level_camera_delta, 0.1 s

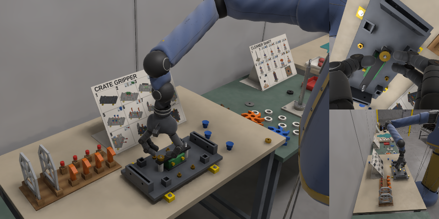R -1 807 1058, -1 100 0, -93 -1 36, 34, tips 0 -29 159, 15 28 160, -15 27 160. Base. Camera 919, 1 50 86, 100 -1 0

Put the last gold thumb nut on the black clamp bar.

R520458510501487500502t500499500i500501500m500501500 B500500500
